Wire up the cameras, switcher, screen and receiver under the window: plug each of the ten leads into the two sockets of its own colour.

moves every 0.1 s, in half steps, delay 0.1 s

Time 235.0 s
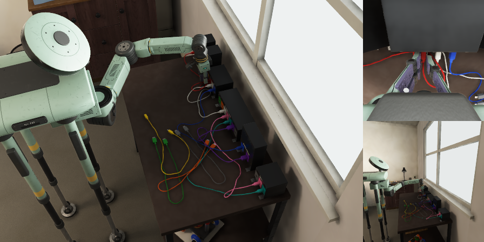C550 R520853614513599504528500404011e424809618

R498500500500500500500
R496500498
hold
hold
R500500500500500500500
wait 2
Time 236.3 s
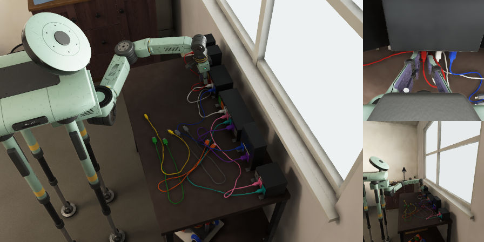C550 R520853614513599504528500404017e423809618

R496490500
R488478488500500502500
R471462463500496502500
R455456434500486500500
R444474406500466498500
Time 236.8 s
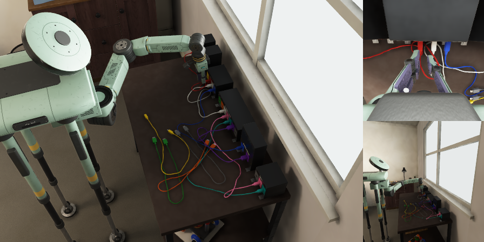C550 R516847609513599504530500405017e421806618

R440496392502448496526
R442506388502438496500
R446506392500434498500
R448506390500432498500
R450506394502434498500
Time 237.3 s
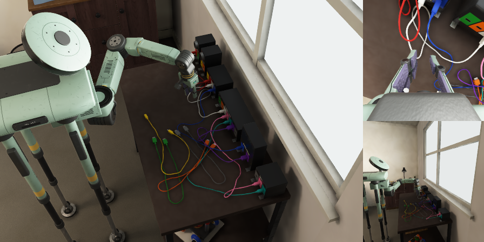C550 R501846581512598513573500431034e415799618

R452506394502434498500
R452504398502434500500
R452504398502432500500
R454506400504432500500e570462459
R454506402504432500500e581484461
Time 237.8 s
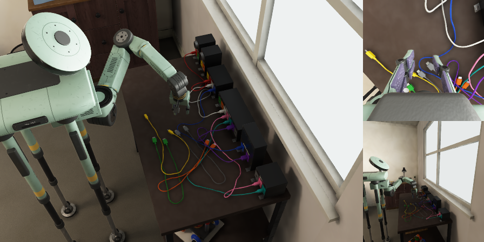C550 R488847554503598521599500485043e426786611

R454506404502432502500e584496459
R452506404502432502500e584500455
R452506406504438502500e576492449
R455504412502454502500e570506453
R457502424500470502500e558510460
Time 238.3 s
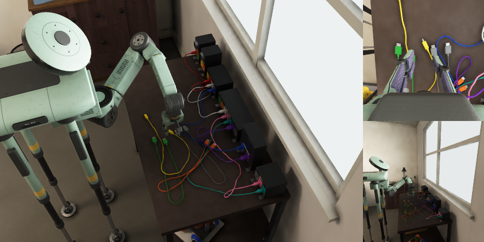C550 R476849529490597524591499542043e447782599

R468502445498484502500e539504470
R481502467e521498481
R491502486
hold
hold
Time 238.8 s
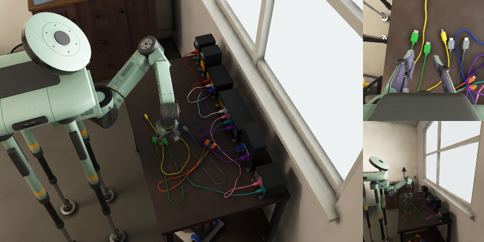C550 R470849518486597522586500552043e457783592

hold
hold
B500501500
B500505500
B499512500
B497519500
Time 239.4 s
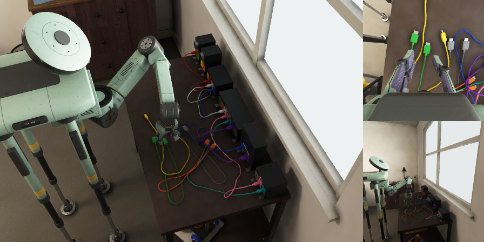C550 R469849519486597522586501551043e456783593

B495525500
B494530500
B494535500
B493539500
B493540500
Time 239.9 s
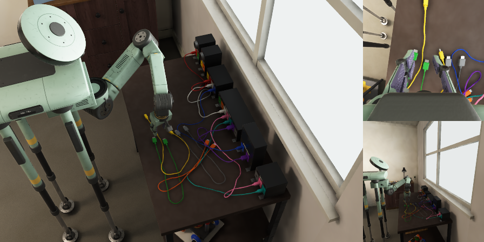C550 R462849533486597522586501551043e450783606

B493541500
B493539500
B493539500
B494535500
B495531500
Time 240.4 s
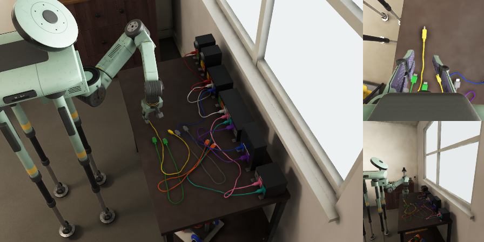C550 R451849552486597522586500551043e439783625

B496525500
B496520500
B497513500
B499506500
hold
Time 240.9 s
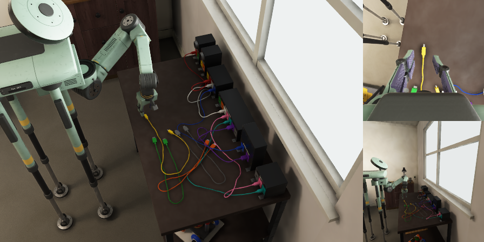C550 R446849562486597522586501551043e433783636

hold
hold
hold
hold
R498522500500504500480
R498542500500508500500
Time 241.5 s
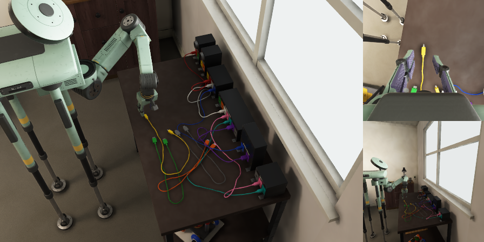C550 R446849562486597522586501551043e433783636

R498556500
R498554500500504500500
R498540500
R500522500
R500510500
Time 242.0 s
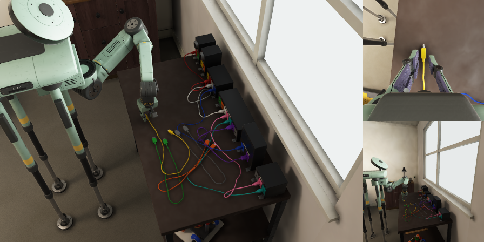C550 R446861562487596523588501547023e437788636

R500504500
hold
R500500500500500500477
hold
hold
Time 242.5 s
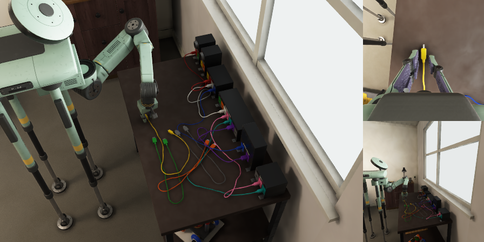C550 R446863562487597523588501547022e437789636

hold
hold
hold
hold
hold
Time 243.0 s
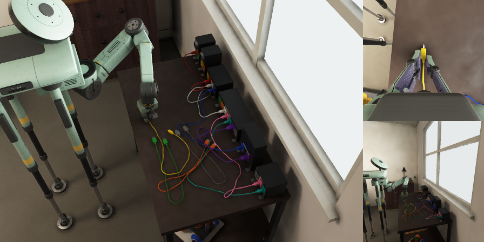C550 R446863562487597523588501547011e437789636

hold
hold
R500480500
R502454504500502500500
R515428521500510500500
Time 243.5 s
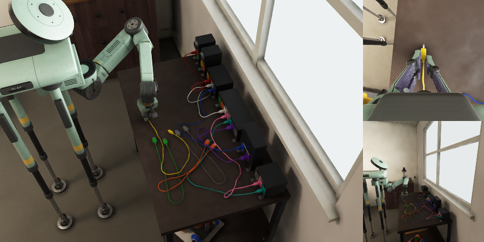C550 R446860562487597523588500547011e436788636

R532418543500522500500
R545438564500540500500
R553468580502556500500
R556490590502564500500e446528550
R556498590502566500500e436514547
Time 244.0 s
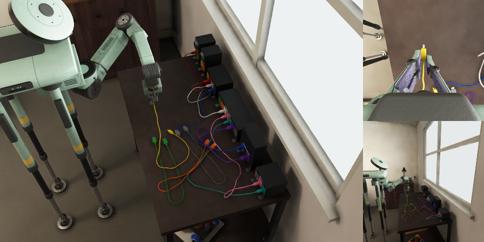C550 R456845577495597525599501516011e426788644

R556500594500566498500e424506543
R556502594500566498500e422508541
R556502598500568498500e427528539
R556500596500566498500e435542537
R558500598502566498500e443550532
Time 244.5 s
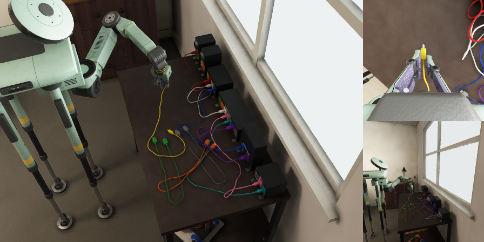C550 R470846602511597522590500456011e407793656

R560500600502566498500
R560502602500566500500
R562502604500564500500
R568506605500562498500
R574510603502556498500
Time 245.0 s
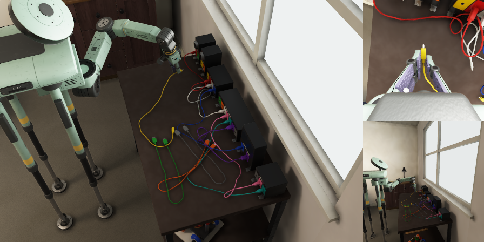C550 R486846629521597512549500413011e395805662

R575522585502536498500
R577530565502516498500
R557530536502504498500
R539524517
R518514503
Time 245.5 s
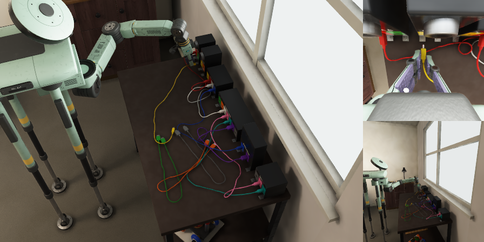C550 R503852647523597507528500404011e402811661

hold
hold
R500500500
hold
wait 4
R512498500
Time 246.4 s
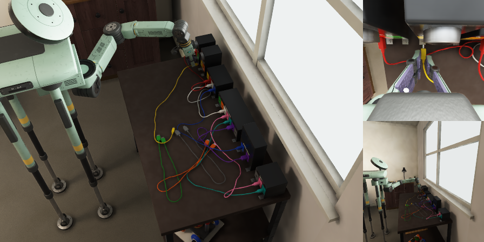C550 R505853647524597507528500404011e403812661

R524498501
R526498503
R520500505
R514500503502502496500
R518500505
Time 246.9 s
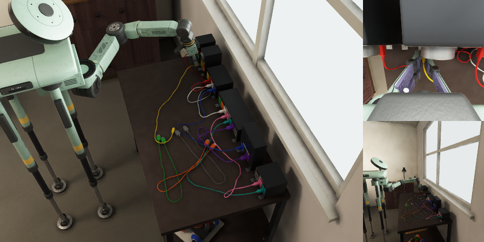C550 R509852647523597507528500404011e408811660

R520504507502500490500
R524504507504500488500
R520502505502500494500
R522502505500498498500
R520502507502500494500
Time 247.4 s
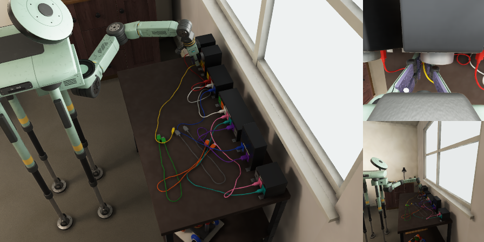C550 R510852648525597507528500404011e408811659

R520504507504504488500
hold
R522504505502500492500
hold
hold
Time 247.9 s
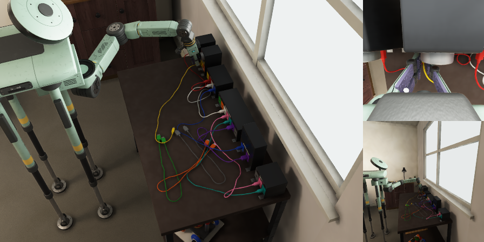C550 R510852648525597507528500404011e408811659

R510502502502500496500
R500500500500500500500
R498500498
R498500498
hold
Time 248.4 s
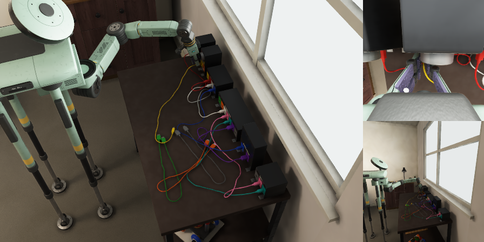C550 R510852648525597508528500404011e408811660

hold
R498500498500502500510
R498500498500502500506
R498500500
hold
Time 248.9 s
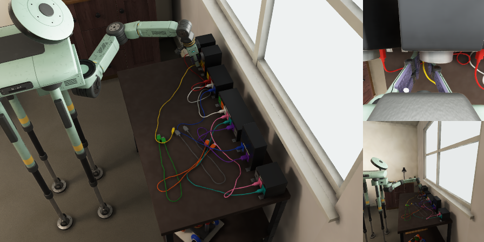C550 R510852647525596508528500404017e408811660

R498496500
R498490500
R489476484
R476458461500498500500
R467460429500490500500e498478498
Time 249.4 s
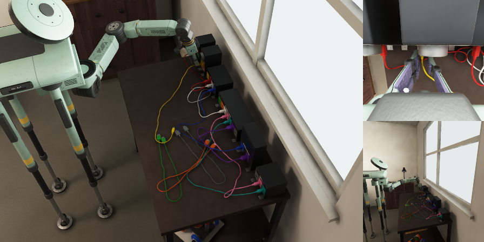C550 R508849645525596508528500404017e407810660

R464482401500480502500e506486496
R464500385498472502527
R463506377498466502500
R465506377500462500500
R465508375500460500500
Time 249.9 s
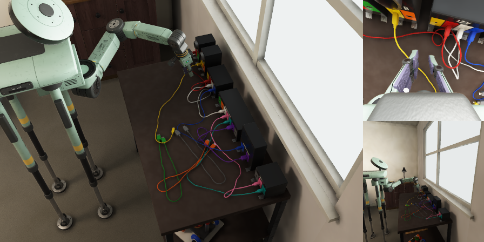C550 R499845618523596513549500413028e409805658

R465506377498460502500
R467506383498462502500
R469506381498462500500
R469506381498460500500e578480441
R467506383498460500500e579482431
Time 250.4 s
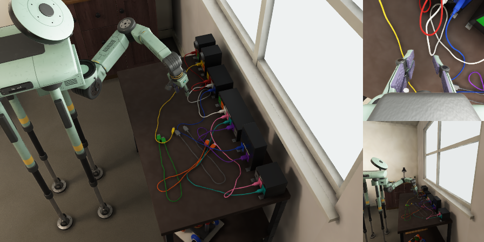C550 R490847585517596520577500436044e426797648

R467506383498460502500
R469506381498462502500
R469504383500462500500
R470504391500468500500
R470504399498476500500
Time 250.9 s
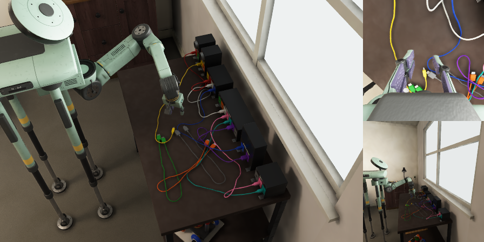C550 R482848554508596525594500467044e446791627

R477504423498486500500
R484504447
R491502472498498500500
R498500490
hold
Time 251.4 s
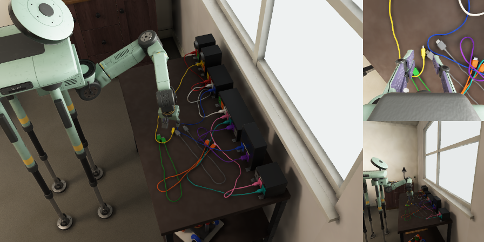C550 R477849539506597525597500475044e454789612

R500500500
hold
hold
R500506492496498500475
R497516482490496502500
R493530472482494505500
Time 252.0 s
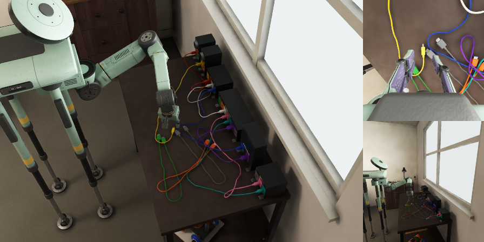C550 R477850537506597523597500476041e455790612

R493542466480492505500
R495546476486494503500
R498542490
R500532500498500500500
R500520502
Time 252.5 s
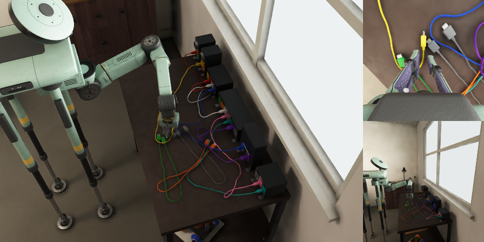C550 R476861532502599512598500481019e457797613

R503508514
R505504526
R507502530
R507500530
R505502520
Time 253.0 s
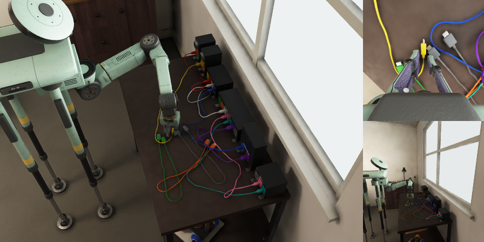C550 R477862537503599512598500480019e455799617

hold
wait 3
R500508502
R500510500502500502481
hold
R498510500500500502500
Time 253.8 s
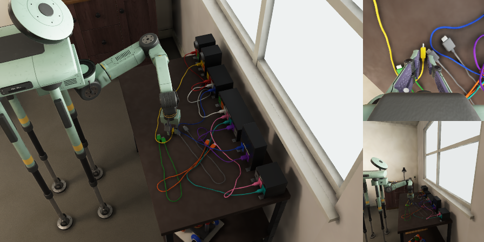C550 R478862538503599512598499480016e454799619

R498510504
hold
hold
hold
hold
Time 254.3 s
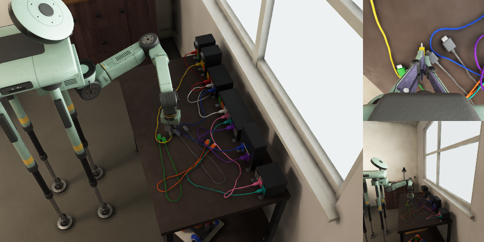C550 R478863538503599511598500480000e454799619

hold
hold
R500500500500500500500
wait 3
R500502500500500500517
hold
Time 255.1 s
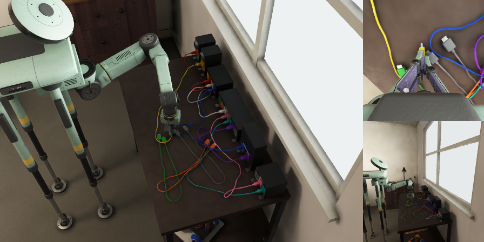C550 R478863539503599512598500480000e454799619

hold
hold
hold
hold
R500500500502500500500
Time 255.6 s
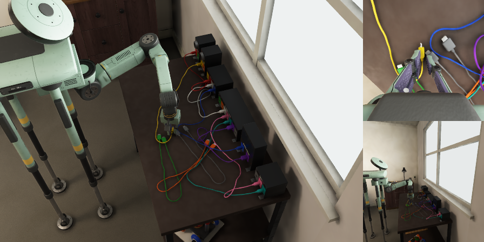C550 R478862538503599511598500480016e454799619

R500488498506500500500
R500470498510500498500
R500446496516500495500
R498440496518500497527
R498452496514500497500
